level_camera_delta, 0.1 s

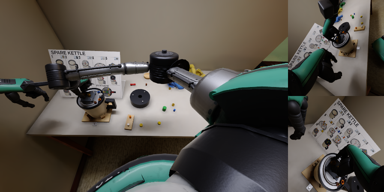R -294 398 332, 1 100 2, -30 -1 95, 11, tips 15 28 124, 16 62 125, 7 45 70, -10 41 62, -22 40 56. L -447 370 257, -1 100 0, -75 0 -66, 22, tips 15 -21 124, 15 -73 125, 6 -43 74, -10 -40 66, -21 -39 60. Base. Head -32 48. Camera 567, 2 77 63, 100 -3 0

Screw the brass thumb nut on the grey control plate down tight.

R500500500500500500497t488503500i511497500m500500500r500500499l500500500 L500500500500500500501t500500500i500501500m500500500r500500499l500499499 B500500500
